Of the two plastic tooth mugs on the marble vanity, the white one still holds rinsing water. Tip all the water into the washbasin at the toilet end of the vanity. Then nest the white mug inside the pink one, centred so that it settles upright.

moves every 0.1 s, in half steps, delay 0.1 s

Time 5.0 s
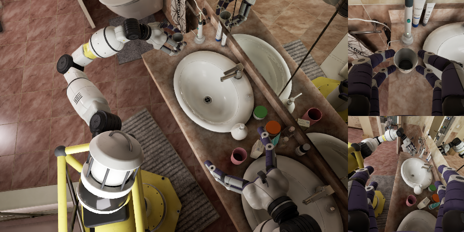C568 R541752313461544581586486549202t529383735i529616735m471616735r471384735e546827217 L481837508566570528539500408070t529549735i529453735m471453735r471547735e322832467

Lt500494500i500506500m500506500r500494500
Lt500494500i500506500m500506500r500494500
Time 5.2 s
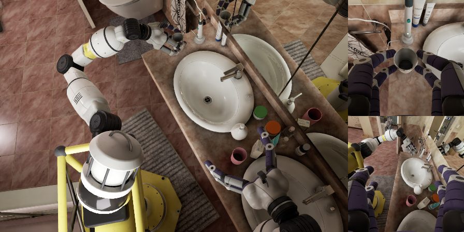C568 R541752313461544581586486549202t529383735i529616735m471616735r471384735e546827217 L481837508566570528539500408062t529544735i529457735m471457735r471544735e322832467

Lt500494500i500506500m500506500r500494500
Lt500499499i500502499m500501499r500499499
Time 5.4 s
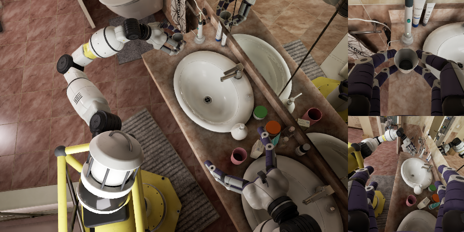C568 R541752313461544581586486549202t529383735i529616735m471616735r471384735e546827217 L481837508566570528539500408057t529542735i529459735m471459735r471541735e322832467

Lt500496499i500508498m500507498r500493498
L500490500t500491497i500514496m500513496r500487496
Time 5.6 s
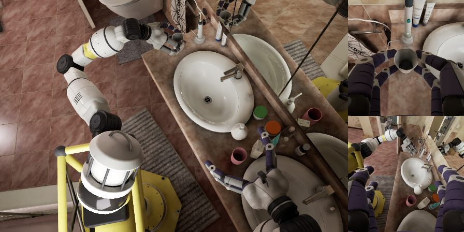C568 R541752313461544581586486549202t529383735i529616735m471616735r471384735e546827217 L481837508566570528539500408057t529541735i529459735m471460735r471541735e322832467

L501476498t500488497i500518495m500518495r500482495
L505458491e521496514
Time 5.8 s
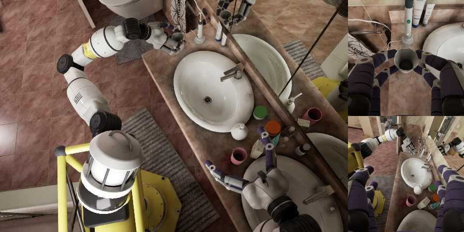C568 R541752313461544581586486549202t529383735i529616735m471616735r471384735e546827217 L480835508566570528539500408053t529540734i529461735m471461734r471539734e322832467

L509442484e529486523
L513440470e532478526
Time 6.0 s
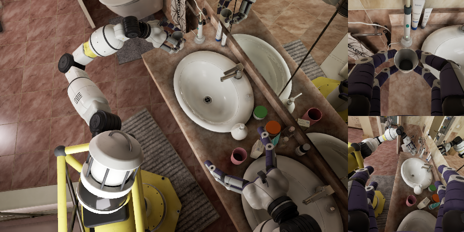C568 R540752313461543581586485549202t529383735i529616735m471616735r471384735e545827217 L481830507566569528539500408053t529539734i529461734m471462734r471539734e324832468

L515452463e533482524
L516464467
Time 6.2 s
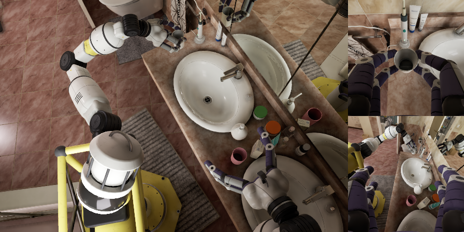C568 R541752313461544581586486549202t529383735i529616735m471616735r471384735e546827217 L482824503566570528539500408053t530539734i529461734m471462734r471539734e327829471

L511482476
L508494488
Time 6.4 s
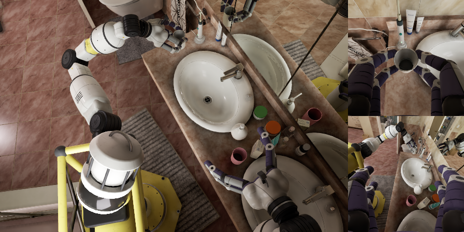C568 R540752313461544581586486549202t529383735i529616735m471616735r471384735e546827217 L484821500566570528539500408053t530539734i529461734m471462734r471539734e330828473

hold
hold
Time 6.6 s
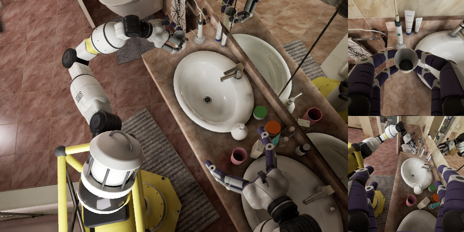C568 R541752313461544581586486549202t529383735i529616735m471616735r471384735e546827217 L484820499566570528539500408053t530539734i529461734m471462734r471539734e331827474

hold
L507498483498498501500
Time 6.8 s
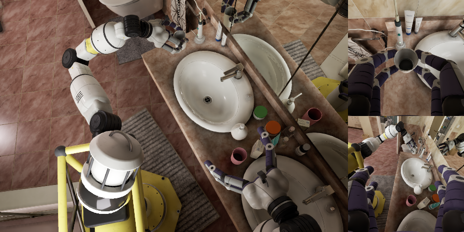C568 R541752313461544581586486549202t529383735i529616735m471616735r471384735e546827217 L484820499566570528539500408053t530539734i529461734m471462734r471539734e331827474

L515496465494496505500
L528494441493494508500e545470530
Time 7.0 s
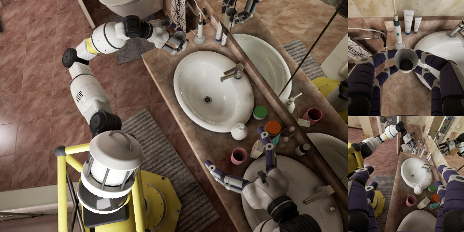C568 R540752313461544581586486549202t529383735i529616735m471616735r471384735e546827217 L485820497565571528540499408053t530539734i529461734m471462734r471539734e331826474

L535496423488490511500e572456540
L543496410485488514500e590446547
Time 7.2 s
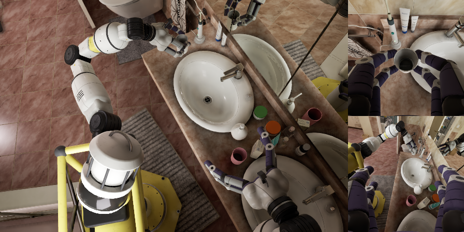C568 R540752313461544581586486549202t529383735i529616735m471616735r471384735e546827217 L488820490562573527543497410053t530539734i529461734m471462734r471539734e336823477

L545498405485488516500e599442548
L545500405483488516500
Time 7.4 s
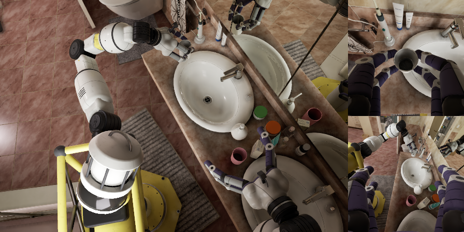C568 R540752313461544581586486549202t529383735i529616735m471616735r471384735e545826217 L492820480557578526548495412053t530539734i529461734m471462734r471539734e345818482

L545500403480490517500
L545500403478490517500
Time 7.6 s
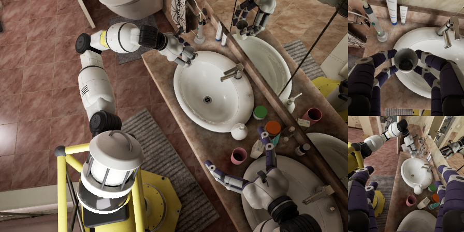C568 R541752313461544581586486549202t529383735i529616735m471616735r471384735e545827217 L497820469551582524552492415053t530539734i529461734m471462734r471539734e356811486

L547504403476488518500
L546506405474488517500
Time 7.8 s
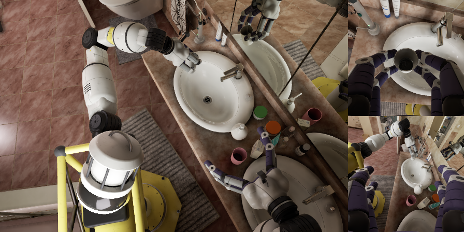C568 R541752313461544581586486549202t529383735i529616735m471616735r471384735e545826217 L501820458545587519557488419053t530539734i529461734m471462734r471539734e368804489

L545508405474488517500
L543508409472486517500
